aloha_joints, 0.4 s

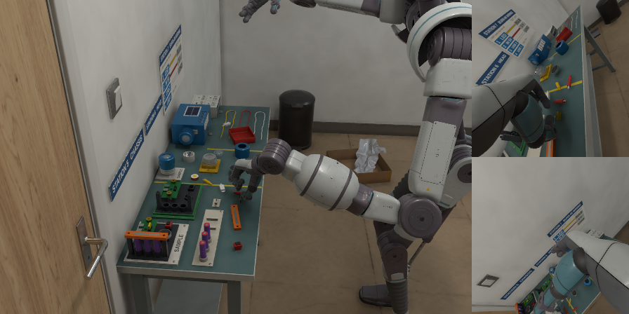R joints 105 36 -60 133 -126 100 -25, 604 26 1372, 46 73 -51, 70 -65 -30, 119, tips 21 -14 152, 30 130 154, 6 130 155. L joints 22 27 -2 110 48 -70 -50, 645 273 835, 31 9 -95, -55 83 -10, 8, tips 24 -38 133, 26 -78 135, 9 -55 93. Torso joints 517. Base. Camera 504 1614 1807, 10 -85 -52, -99 -11 -1
[0.387, 0.474, -0.035, 1.927, 0.841, -1.217, -0.869, 0.06, 0.024, -0.038, 0.133, 0.026, -0.078, 0.135, 0.009, -0.055, 0.093, 1.829, 0.631, -1.039, 2.322, -2.196, 1.751, -0.435, 1.00, 0.021, -0.014, 0.152, 0.030, 0.130, 0.154, 0.006, 0.130, 0.155, 0.517, 0.000, 0.000, 0.000]

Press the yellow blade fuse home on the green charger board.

[0.300, 0.348, -0.026, 2.046, 0.417, -1.118, -0.667, 0.07, 0.024, -0.038, 0.133, 0.026, -0.078, 0.135, 0.009, -0.055, 0.092, 1.829, 0.631, -1.039, 2.322, -2.196, 1.752, -0.435, 1.00, 0.021, -0.014, 0.152, 0.030, 0.130, 0.154, 0.006, 0.130, 0.155, 0.517, 0.000, 0.000, 0.000]
